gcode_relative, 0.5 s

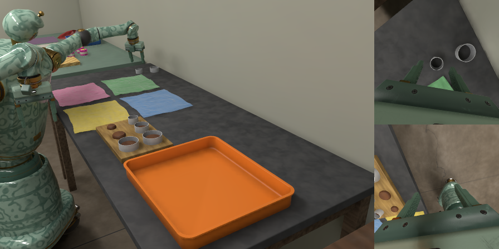R 432 -340 163, 0 -1 -100, -80 -61 0, 86. L 424 774 82, 2 22 -97, 99 -15 -1, 64. Base. Camera 1095 -1289 606, -16 90 -41, 99 16 -4

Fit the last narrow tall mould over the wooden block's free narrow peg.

T2 G91 G1 X2.3 Y3.2 Z-13.2
